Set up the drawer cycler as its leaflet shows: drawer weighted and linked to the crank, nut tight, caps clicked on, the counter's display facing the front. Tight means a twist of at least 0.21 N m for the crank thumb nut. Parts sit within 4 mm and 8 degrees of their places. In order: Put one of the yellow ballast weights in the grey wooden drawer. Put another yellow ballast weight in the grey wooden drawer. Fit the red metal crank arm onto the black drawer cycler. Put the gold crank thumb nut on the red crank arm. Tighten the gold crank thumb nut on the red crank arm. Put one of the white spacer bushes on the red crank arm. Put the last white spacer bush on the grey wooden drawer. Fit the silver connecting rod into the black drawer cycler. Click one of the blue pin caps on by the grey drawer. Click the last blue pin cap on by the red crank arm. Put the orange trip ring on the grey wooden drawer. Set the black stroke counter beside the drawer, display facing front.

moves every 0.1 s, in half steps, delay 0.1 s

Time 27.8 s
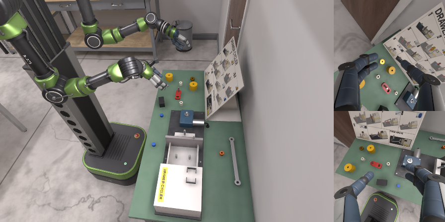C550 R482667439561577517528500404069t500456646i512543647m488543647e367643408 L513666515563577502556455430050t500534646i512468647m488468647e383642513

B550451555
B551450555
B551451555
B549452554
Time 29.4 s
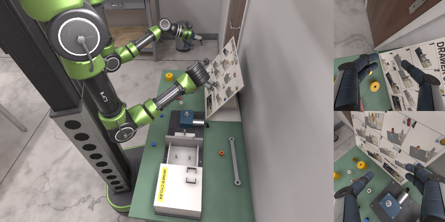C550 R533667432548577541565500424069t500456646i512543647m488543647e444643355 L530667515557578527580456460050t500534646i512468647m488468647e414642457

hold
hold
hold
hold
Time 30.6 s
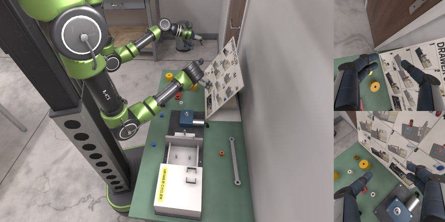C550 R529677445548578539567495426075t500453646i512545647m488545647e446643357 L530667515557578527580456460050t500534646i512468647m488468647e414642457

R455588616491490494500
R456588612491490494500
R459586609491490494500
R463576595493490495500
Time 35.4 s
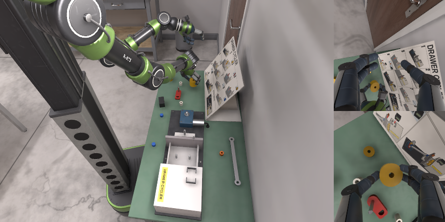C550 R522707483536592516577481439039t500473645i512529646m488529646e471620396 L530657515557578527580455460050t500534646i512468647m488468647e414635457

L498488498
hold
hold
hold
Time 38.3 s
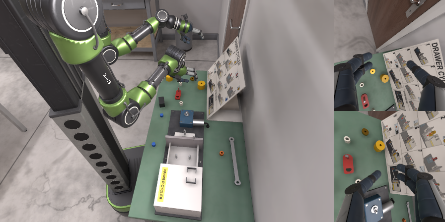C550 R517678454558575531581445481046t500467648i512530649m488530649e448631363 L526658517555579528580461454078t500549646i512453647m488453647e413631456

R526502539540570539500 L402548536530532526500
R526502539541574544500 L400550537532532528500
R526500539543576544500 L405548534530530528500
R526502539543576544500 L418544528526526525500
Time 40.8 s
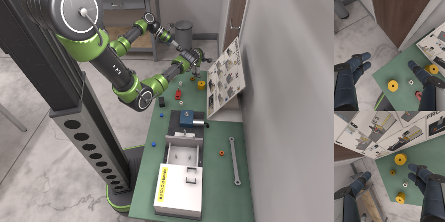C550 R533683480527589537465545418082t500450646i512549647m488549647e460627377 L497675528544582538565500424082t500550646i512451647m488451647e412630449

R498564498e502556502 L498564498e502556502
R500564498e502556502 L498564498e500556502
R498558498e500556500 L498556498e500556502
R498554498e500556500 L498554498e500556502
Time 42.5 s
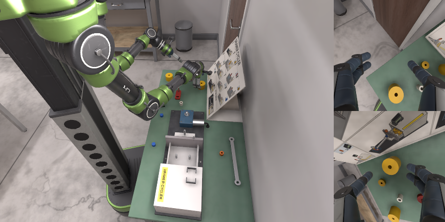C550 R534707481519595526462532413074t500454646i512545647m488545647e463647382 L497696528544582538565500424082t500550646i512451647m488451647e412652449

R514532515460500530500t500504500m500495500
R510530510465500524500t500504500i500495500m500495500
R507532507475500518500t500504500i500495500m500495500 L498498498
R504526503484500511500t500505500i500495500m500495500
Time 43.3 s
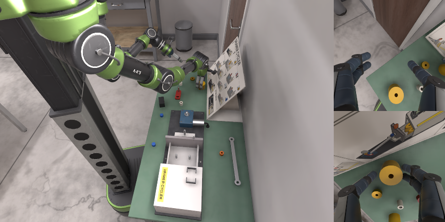C550 R536716484500600500459500409052t500464646i512534647m488533647e479632403 L497696528544582538565500424082t500550646i512451647m488451647e412652449

R498500498t500506500i500494500m500495500
Rt500506500i500494500m500499500
Rt500506500i500499500
Rt500502499i500498499m500498499
Rt500510497i500491498m500490498
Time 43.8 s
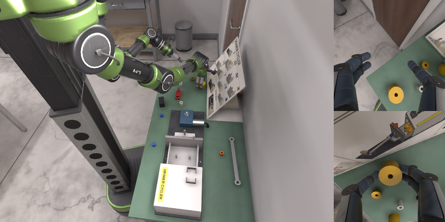C550 R536716484500600500459500409042t500471646i512530647m488531647e479631403 L497696528544582538565500424082t500550646i512451647m488451647e412652449

R498498498t500519493i500483495m500483496
Rt500525490i500478493m500478494
Ri500479494m500479494
hold
R498492498 L498494498
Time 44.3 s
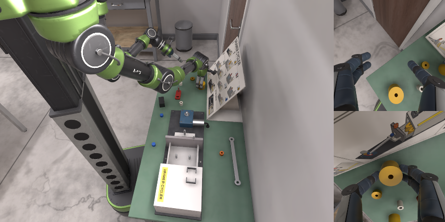C550 R536716484500600500459500409039t500473645i512528646m488530647e479631403 L497696528544582538565500424082t500550646i512451647m488451647e412652449

R498480498e502482502 L498482498e502484502
R498462498e502464502 L498466498e502466502
R498442500e502448502 L498446498e502450502
R498426498e498446498 L496432497e502444502
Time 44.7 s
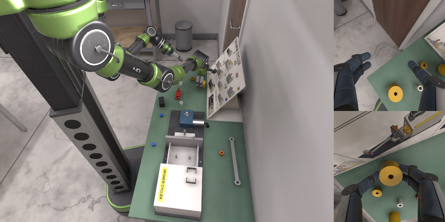C550 R536713484500600500459500409038t500474645i512529646m488530647e479630403 L497692528544582538565500424082t500550646i512451647m488451647e412651449

R498426498e498446498 L496430497e502444502
R498430498e500446498 L496434497e502444502
R498438498e502444502 L498442498e502446502
R498442498e502442502 L498444498e502446502
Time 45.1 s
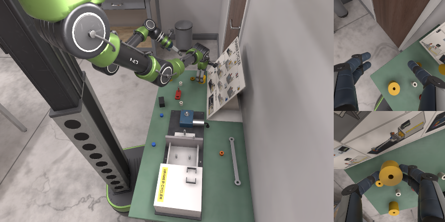C550 R536702484500600500459500409038t500474645i512529646m488530647e479621402 L497682528544582538565500424082t500550646i512451647m488451647e412642449

R498444498e504440503 L498448498e502444502
R498452498e505436507 L498456498e502444502
R498466498e507452507 L498470498e502460502
hold
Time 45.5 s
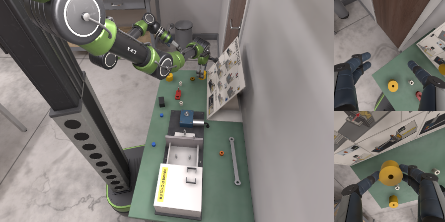C550 R537695484500600500459500409038t500474645i512529646m488530647e479612402 L497674528544582538565500424082t500550646i512451647m488451647e412633449

hold
R498494498
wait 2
R497478495 L489514484497504504500
R497460493498500500500 L479532468496508510500
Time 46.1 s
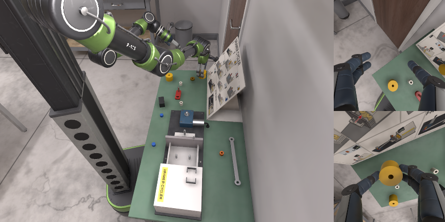C550 R536694484500600500459500409038t500474645i512529646m488530647e479609403 L497673528544582538565500424082t500550646i512451647m488451647e412630449

R493438483496498501500 L466556449493514515500
R488424465492496501500 L458572436493520519500
R476424431481492503500 L450588424490524523500
R463434398473486503500 L445596417489526527500
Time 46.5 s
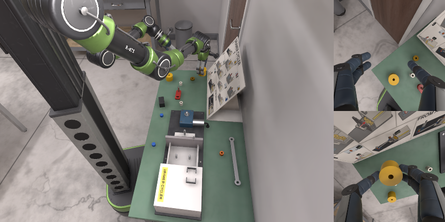C550 R536686482500600499459499409038t500474645i512529646m488530647e477612399 L493681522540586533560502420082t500550646i512451647m488451647e411629447

R453448374467482504500 L449592420490524525500
R447462359466480506500 L456582429492522521500
R444470354468478507500 L465564445493516517500
R441476350474476510500 L476548463496512511500
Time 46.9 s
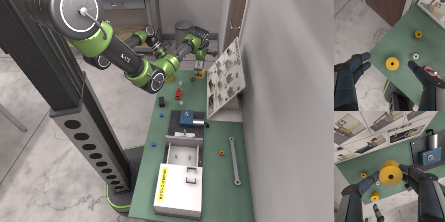C550 R530677464499599484467484407038t500474645i512529647m488530647e470620389 L485696509532592523548505413082t500550646i512451647m488451647e408628444

R439480349478474510500 L485530479497506508500
R437486349484474509500t500523492m500478494 L492518488
R435490349488474510500
R435494349492474509500 L498504498
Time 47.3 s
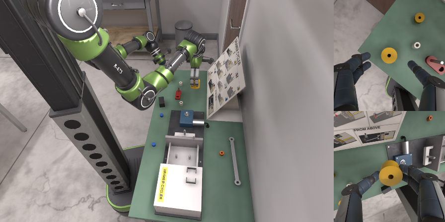C550 R521674441498596472481472406038t500474645i512528647m488530647e461627376 L482703505528594519544505410082t500550646i512451647m488451647e407628444

R435496349496472510500
R435502349501472508500
R435508347505470507500
R437514347509470506500
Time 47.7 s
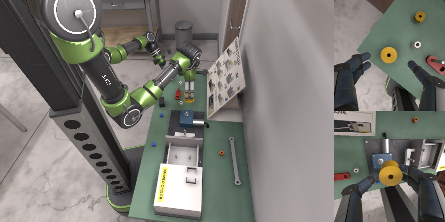C550 R511674416498595469496469405038t500473645i512528647m488529647e448631360 L482703505528594519544505410082t500550646i512451647m488451647e407628444

R439520347513470504500
R443526348516468503500
R447534351520468501500
R453542352522466500500
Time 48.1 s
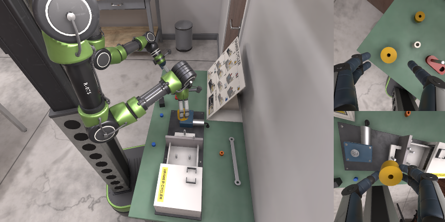C550 R502677392501597476513476404038t500473645i512528647m488529647e429630347 L482703505528594519544505410082t500550646i512451647m488451647e407628444

R457552361525468498500
R464560372527468499500
R471568398524472502500
R479572423519476505500
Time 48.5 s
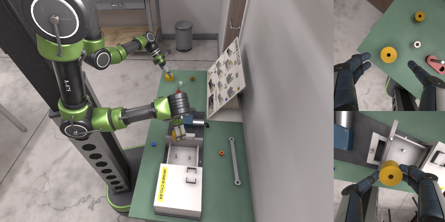C550 R495685369504599490531489405038t500473645i512528647m488529647e413627353 L482703504528594519544505410082t500550646i512451647m488451647e407628444

R488564453511482506500
R494552475505488507500
R498534489
R499518496
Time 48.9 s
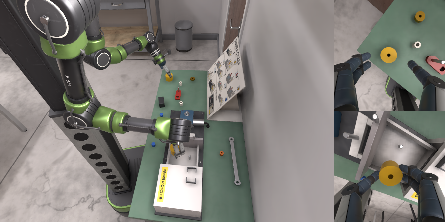C550 R493696359502600500541499409038t500473645i512528647m488530647e415627360 L482703505528594519544505410082t500550646i512451647m488451647e407628444

R498508498500498502500
hold
R498500500
hold
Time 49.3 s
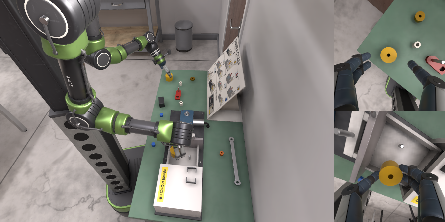C550 R493699359500600500543500410038t500473645i512528647m488530647e417628359 L482703505528594519544505410082t500550646i512451647m488451647e407628444

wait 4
R498498502
hold
hold
hold
R500498500
R500500502498500500500
R500504502
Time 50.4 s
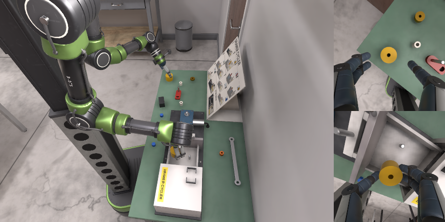C550 R493700359500600500543500410038t500473645i512528647m488530647e417628359 L482703505528594519544505410082t500550646i512451647m488451647e407628444

R500506502496500499500
R500508502
R500508502
R500508502
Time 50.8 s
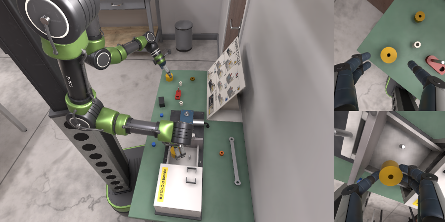C550 R493701359500600498543498410038t500473645i512528647m488530647e417628359 L482703505528594519544505410082t500550646i512451647m488451647e407628444

R500510500
R500510500
R498512500
R498512500t500522493i500479493m500478493
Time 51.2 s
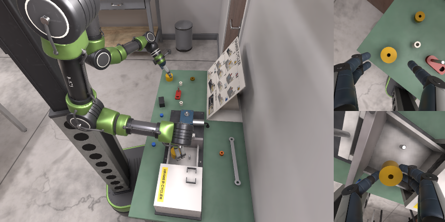C550 R493703359500600498543498410038t500473645i512528647m488530647e418628359 L482703505528594519544505410082t500550646i512451647m488451647e407628444

R500512500
R500510502
R500512502
R500510502
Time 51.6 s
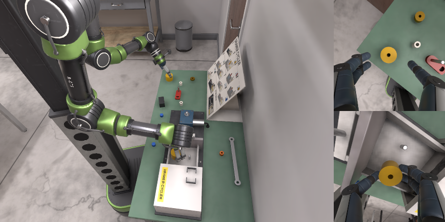C550 R493706359500600498543498410039t500473645i512528646m488529646e418628358 L482703504528594519544505410082t500550646i512451647m488451647e407628444

R500512502
R500512502
R498512502
R500512502
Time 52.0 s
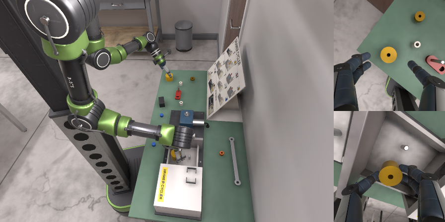C550 R493708359500600498543498410039t500473645i512528646m488529646e419628358 L482703504528594519544505410082t500550646i512451647m488451647e407628444

R500512502
R500510502
R498508502
hold
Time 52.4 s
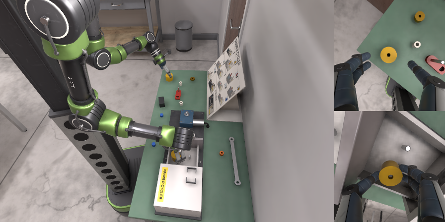C550 R493710359500600498543498410038t500473645i512528646m488529646e419628358 L482703504528594519544505410082t500550646i512451647m488451647e407628444

hold
hold
R500496500
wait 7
R500502502t500516495i500485496m500485496 L500496500496488497500
Rt500505499i500496499m500495499 L500494502495478495500
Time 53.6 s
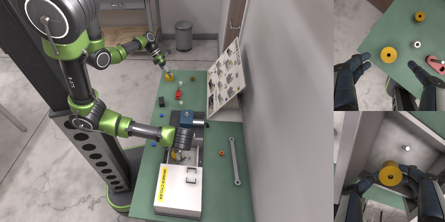C550 R493710359500600498543498410039t500473645i512528646m488529646e419628358 L482703505528594519544505410082t500550646i512451647m488451647e407628444

R498492502498502498500t500499500i500501500m500501500 L500494502493472495500
R498476502t500498500i500502500m500502500 L500498502493474495500
R498452502499504496500t500497500i500503500m500503500 L500502502
R500428500499504494500
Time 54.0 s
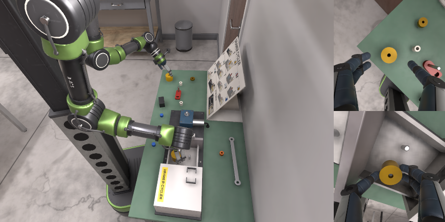C550 R493708359501600498542498409043t500471645i512531647m488532647e419628358 L482703505528594519556501417082t500550646i512451647m488451647e406628443

R510406492498504489500t500498500 L498504502
R524392480495504483500t500498500m500499500 L498504500
R554400457492504476500t500498500
R580418437491502472500t500498500
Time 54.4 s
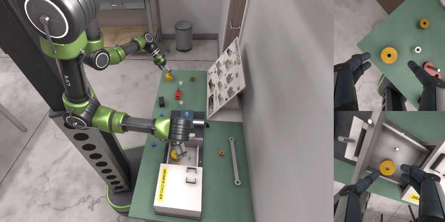C550 R496693358508600496540493409047t500468645i512532647m488533647e414627360 L482703505528594519558500418082t500550646i512451647m488451647e406628442

R603442421489500468500
R615456410487498467500
R620466407486496465500
R620468405486496465500
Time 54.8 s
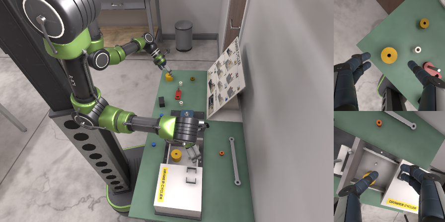C550 R512684345525596491538482409048t500467645i512532647m488532647e421629361 L482703505528594519558500418082t500550646i512451647m488451647e406628442

R618470405484498465500
R618468407484498465500
R613470410485498467500
R606472417487496469500
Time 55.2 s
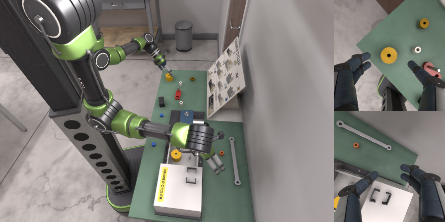C550 R532679330543589484534468412048t500467645i512532647m488532647e434631358 L482703505528594519558500418082t500550646i512451647m488451647e406628442

R592476427489498472500
R578478438490498476500
R557482455493500483500
R538488468494500487500
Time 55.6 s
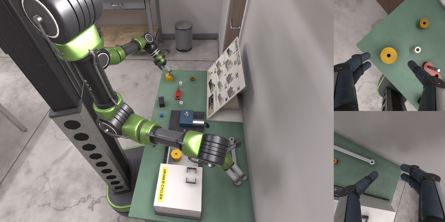C550 R548675319556581480530458414048t500467645i512532647m488532647e444631353 L482703505528594519558500418082t500550646i512451647m488451647e406628442

R520492481
hold
hold
hold
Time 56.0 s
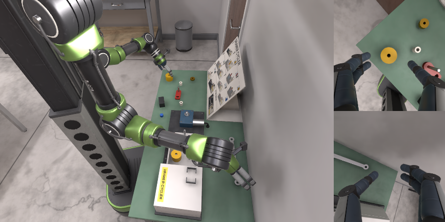C550 R552674315559578478528455415048t500467645i512532647m488532647e447631352 L482703505528594519558500418082t500550646i512451647m488451647e406628442

hold
L502508502495500507500t500495500i500505500m500505500
L505516505489500514500
L510526510481500525500t500495500
L514532513478498531500t500495500i500505500m500505500
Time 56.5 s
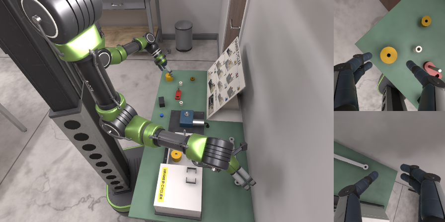C550 R552674315559578478528455415048t500467645i512532647m488532647e447631352 L483705505524596516558500418074t500546646i512455647m488455647e407628444

L514536513476498532500t500495500i500505500m500505500
L512536510478500531500t500495500i500505500m500505500
L508536510484500524500t500495500i500505500m500505500
L505534507489500518500t500495500i500505500m500505500
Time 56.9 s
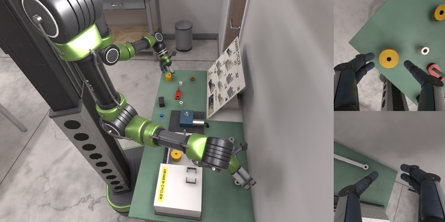C550 R552674315559578478528455415048t500467645i512532647m488532647e447631352 L485711507507600504558500419063t500540646i512460647m488460647e415631455

L502526502492500511500t500495500i500505500m500505500
L500518500t500495500i500505500m500505500
Lt500495500i500505500m500505500
Lt500495500i500505500m500505500
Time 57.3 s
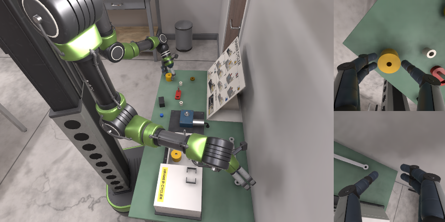C550 R552674315559578478528455415048t500467645i512532647m488532647e447631352 L485715507500600500558500419052t500535646i512466647m488466647e420631461

Lt500495500i500505500m500505500
Lt500495500i500506500m500506500
Lt500499500i500506500m500506500
Lt500499500i500501500m500501500
Lt500489497i500508498m500507498
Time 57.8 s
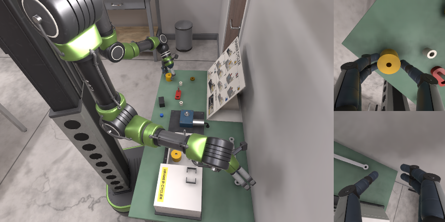C550 R552674315559578478528455415048t500467645i512532647m488532647e447631352 L485716507500600500558500419043t500531646i512471647m488472647e420631461

Lt500479494i500514496m500514496
Lt500473490i500520494m500519494
Lt500475491
Lt500475491i500521494m500520494
L498498502
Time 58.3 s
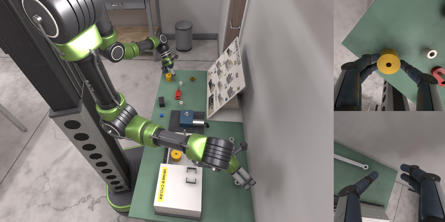C550 R552674315559578478528455415048t500467645i512532647m488532647e447631352 L485716507500600500558500419039t500528645i512472647m488473647e420631461

hold
hold
L497498504
hold
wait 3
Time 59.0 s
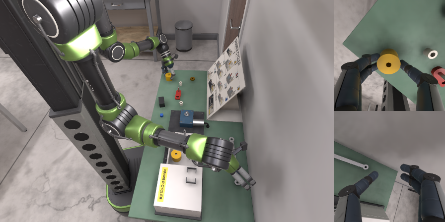C550 R552674315559578478528455415048t500467645i512532647m488532647e447631352 L485716507500600500558500419039t500528645i512472647m488473647e420631461

L500480500
L500460500
L500432500
L498406500
L498374500
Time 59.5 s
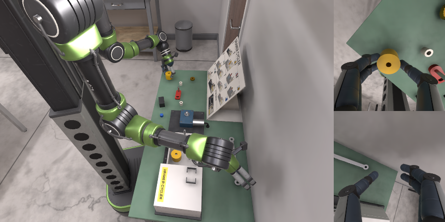C550 R552674315559578478528455415048t500467645i512532647m488532647e447631352 L485711507500600500558500419039t500528645i512472647m488473647e419631460

L499352496
L501348472500504500500
L506360440500508500500
L512398398500514500500
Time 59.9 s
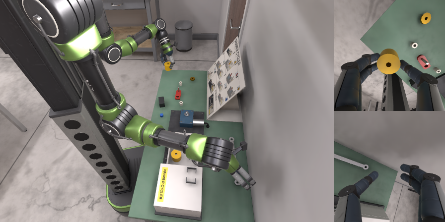C550 R552674315559578478528455415048t500467645i512532647m488532647e447631352 L486690507501600500558500419039t500528645i512472647m488473647e417631457

L517440365500518500500
L520472341500520500500
L521488333498522500500
L522496329498522500500
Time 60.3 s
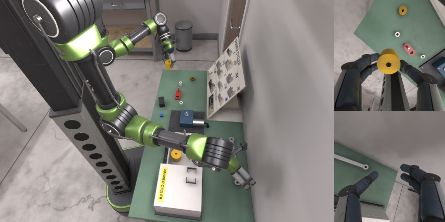C550 R552674315559578478528455415048t500467645i512532647m488532647e447631352 L488678488500600501551501414039t500528645i512472647m488473647e409630454

L522498329498524500500
L524498330498524500500
L524498330498524500500
L524498328496522497500
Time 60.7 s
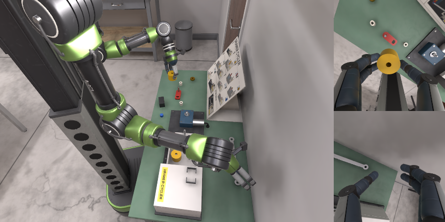C550 R552674315559578478528455415048t500467645i512532647m488532647e447631352 L492677461500600501539501408039t500528645i512472647m488473647e402629459

L522498327496522497500
L522498327496522497500
L522498327498524500500
L522498325498524500500
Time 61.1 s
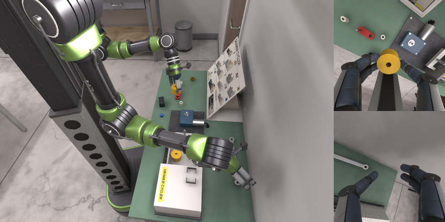C550 R552674315559578478528455415048t500467645i512532647m488532647e447631352 L497677434500600501528501404039t500528645i512472647m488473647e407630466

L524498326498524500500
L524498326496522499500
L524496328496522499500
R498498502 L524496328496522499500
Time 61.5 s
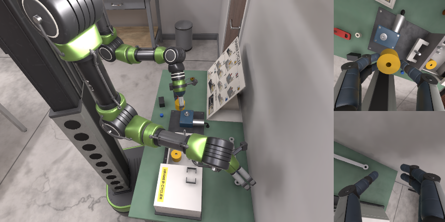C550 R552674315559578478528455415048t500467645i512532647m488532647e447631352 L501678407500600501515501401039t500528645i512472647m488473647e422631463

L522496327498522500500
R498498502 L524498328498524500500
L523504332498522500500
L522530352498520500500
